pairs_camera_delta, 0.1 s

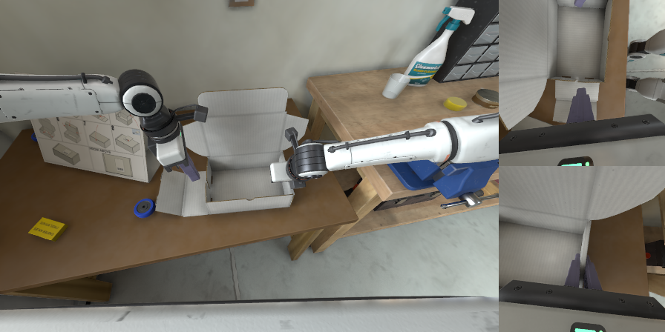R 115 41 647, -3 20 98, 99 -10 6, 9. L -152 26 539, 12 58 81, 31 75 -58, 0. Base. Head -1 53. Camera 570, 0 -60 -80

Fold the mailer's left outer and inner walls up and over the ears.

R: position x=+2 y=+5 z=+4 rotation rx=-0.5 ry=+0.7 rz=-0.8 grip=-9 | L: position x=-1 y=-5 z=+3 rotation rx=-1.0 ry=-8.6 rz=-9.8 | base forward=+0 left=+0 turn_left=+0.0
